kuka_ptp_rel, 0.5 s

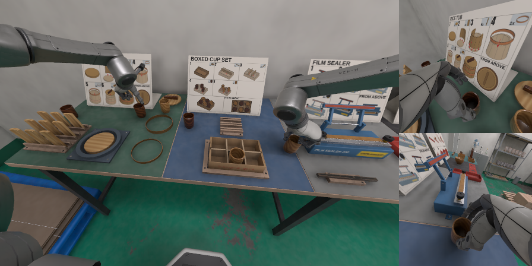R joints 107 61 -118 104 -99 88 -9, 584 -342 70, 32 -8 -95, -25 -97 -1, 51, tips 12 13 134, 26 80 136, 7 81 135, -11 43 71. L joints 104 67 -114 80 -108 60 -62, 755 412 111, 33 -13 -93, -37 -93 0, 76, tips 11 -5 134, 26 -97 136, 7 -97 136, -11 -43 71. Torso joints 592. Base. Head 6 43. Camera 138 10 495, 72 8 -69, 11 -99 0

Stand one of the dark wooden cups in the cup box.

R: PTP_REL {A1 2.46, A2 0.77, A3 0.99, A4 0.74, A5 1.61, A6 2.05, A7 -1.51}
R: GRIP(33.6)
R: SET_thumb({thumb_x 0.9, thumb_y 13.5, thumb_z -2.1})
R: SET_index({index_x -1.3, index_y -7.1, index_z -1.3})
R: SET_middle({middle_x 0.1, middle_y -7.7, middle_z -2.5})
R: SET_ring({ring_x 0.0, ring_y -0.2, ring_z -4.8})
L: GRIP(75.8)
